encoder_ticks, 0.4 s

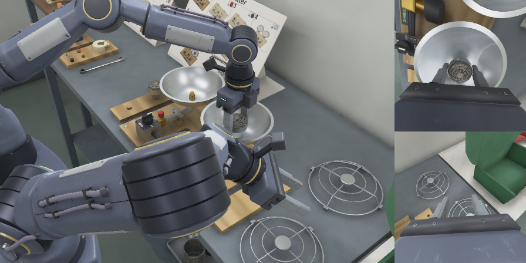R joints 53 37 53 123 51 -61 114, 511 -369 137, 65 -45 -61, -56 -83 1, 54. L joints -24 73 16 45 -34 77 -36, 586 -89 102, 0 0 -100, 98 21 0, 55. Torso joints 568. Base. Camera 39 -691 765, 44 62 -65, 81 -58 -1
2654,2465,2649,3449,2632,1353,3343,54,1778,2875,2230,2555,1665,2923,1637,55,568,0,0,2048

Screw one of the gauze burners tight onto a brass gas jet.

2654,2465,2649,3449,2632,1353,3343,54,1799,2885,2299,2552,1599,2941,1128,48,568,0,0,2048
